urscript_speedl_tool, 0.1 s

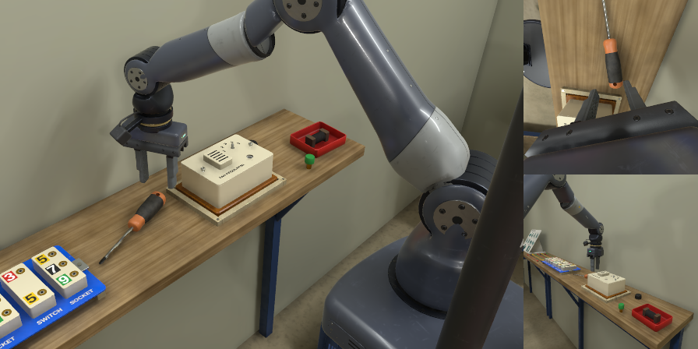R -173 642 896, 0 100 -1, -96 0 28, 47. Base. Camera 720, 2 57 82, 100 -4 0

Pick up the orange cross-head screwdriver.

speedl(in_tool([0.032, 0.022, 0.030, -0.01, -0.02, 0.31]), a=5)
rq_move(146)
set_base([0.000, 0.000, 0.00])
